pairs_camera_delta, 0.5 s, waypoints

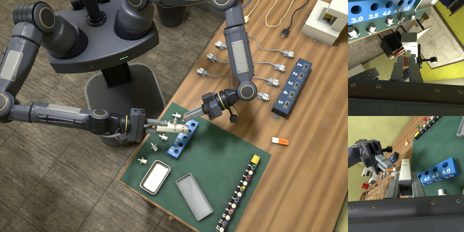R -38 41 1036, 97 9 24, -19 88 44, 19. L 48 3 1038, -88 41 23, -3 44 -90, 10. Camera 1084, -2 -41 -91

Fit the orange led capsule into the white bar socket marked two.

R: position x=+0 y=+0 z=+0 rotation rx=+0.0 ry=+0.1 rz=+0.0 grip=-19 | L: position x=-2 y=+0 z=-1 grip=-10
